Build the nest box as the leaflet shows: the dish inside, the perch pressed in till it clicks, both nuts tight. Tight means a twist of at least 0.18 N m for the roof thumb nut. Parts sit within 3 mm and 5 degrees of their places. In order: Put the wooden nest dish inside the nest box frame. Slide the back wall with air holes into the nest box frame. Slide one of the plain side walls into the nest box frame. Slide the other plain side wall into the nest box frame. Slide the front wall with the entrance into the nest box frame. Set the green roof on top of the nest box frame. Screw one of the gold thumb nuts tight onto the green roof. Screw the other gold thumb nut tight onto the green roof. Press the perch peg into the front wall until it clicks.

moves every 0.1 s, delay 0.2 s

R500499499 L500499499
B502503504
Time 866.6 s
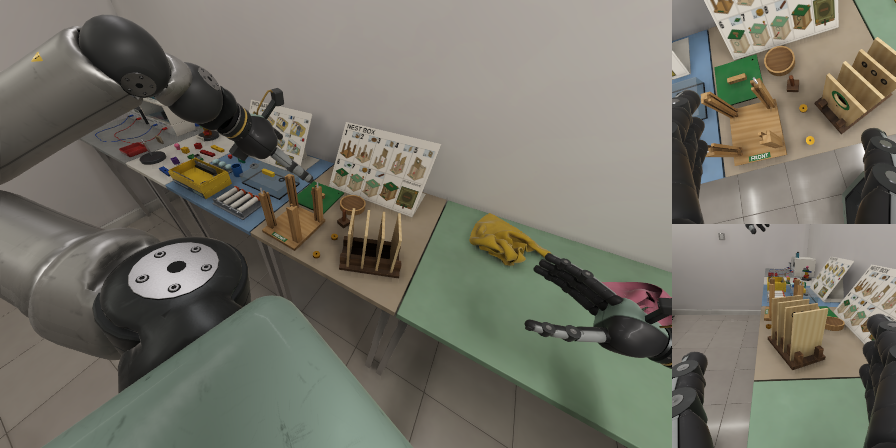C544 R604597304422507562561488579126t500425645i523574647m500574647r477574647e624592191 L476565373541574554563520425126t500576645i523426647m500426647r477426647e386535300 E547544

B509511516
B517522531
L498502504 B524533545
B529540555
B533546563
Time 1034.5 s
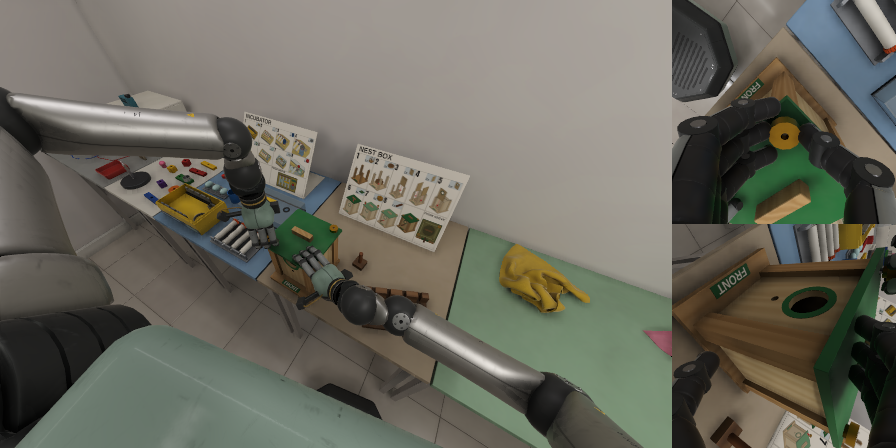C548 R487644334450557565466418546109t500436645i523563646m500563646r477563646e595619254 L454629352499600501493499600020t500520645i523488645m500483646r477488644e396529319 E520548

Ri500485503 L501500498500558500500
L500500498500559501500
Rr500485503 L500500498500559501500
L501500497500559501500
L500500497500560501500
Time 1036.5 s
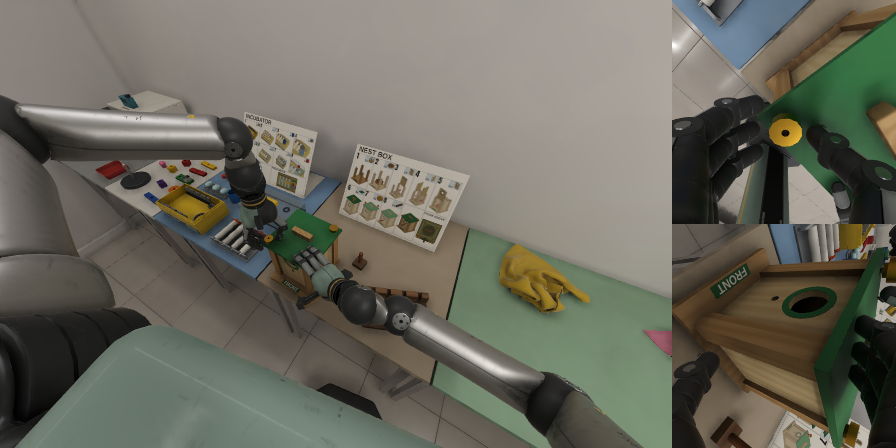C548 R487644334450557565466418546109t500436645i523563647m500563647r477563647e595619255 L454629352499600500593501536038t500528645i523475647m500472647r477475646e395532319 E520548

L501500499501440500500e501501501
L500500499500441500500
L500499499500441499500
L500499499500441499500e500503500
L500499500500441500500
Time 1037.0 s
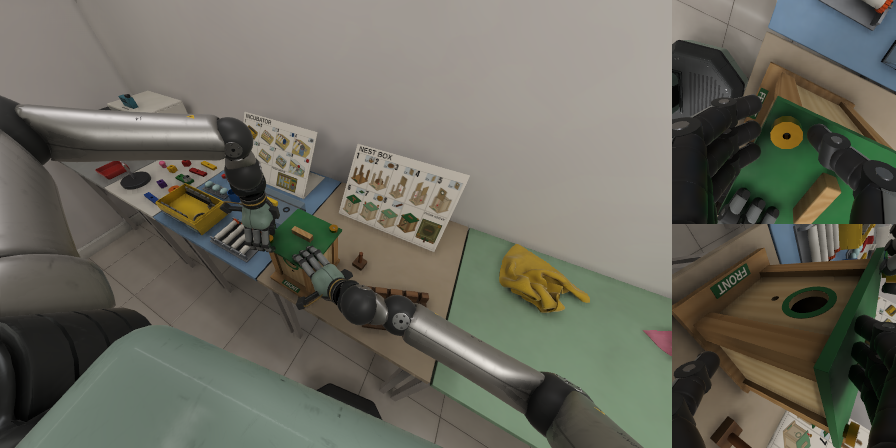C548 R487644334450557565466418546109t500436645i523563647m500563647r477563647e595619255 L454629352499600500507500600038t500529645i523473647m500473647r477473646e395533319 E520548

L501499500500442500500
Rr500486502 L501500499500441500500e500503501
L500500499500442499500
Ri500486502m500486502 L500499500500441499500
L500500500500440500500e500501501
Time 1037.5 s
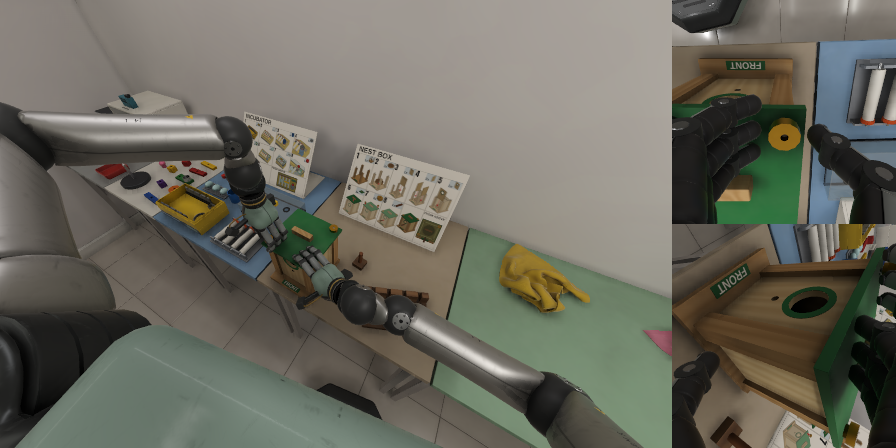C548 R487644334450557565466418546109t500436645i523563647m500563647r477563647e595619255 L454629352499600500413499550038t500529645i523473647m500473647r477473646e394535319 E520548

L501500500500440500500
L501499499500442500500t500497500i500502500m500502500r500502500
L500499499500441499500t500494500i500506500m500506500r500505500e501501500
L500500499500441499500t500491500i500509500m500509500r500508500e501492499
L500499499500442500500t500489500i500511500m500511500r500510500
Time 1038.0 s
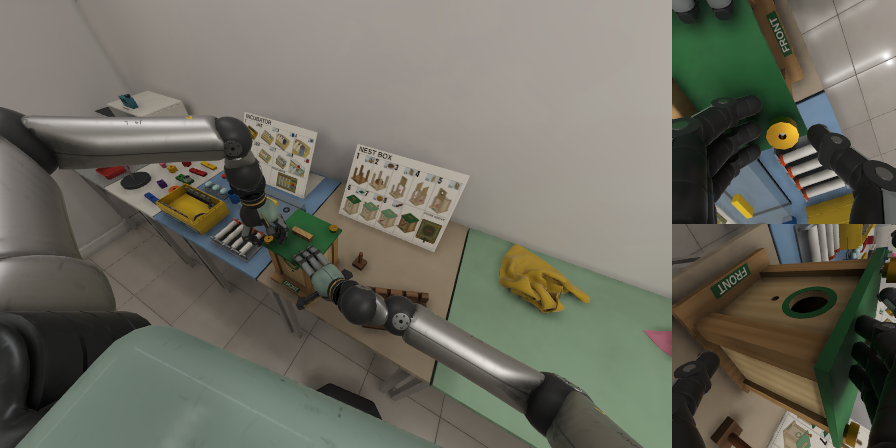C548 R487644334450557565466418546110t500436645i523563646m500563646r477563646e595619255 L454629352499600500418500443037t500529645i523473647m500473647r477473646e393537319 E520548

L501499499500447500500t500498499i500500499m500501499r500500499
L500500499500468500500t500498498i500499499m500502498r500499499
L500500499500489500500t500495497i500499499m500503498r500499499
Lt500494497i500502499r500502499
Lt500496499i500502500m500504499r500502500
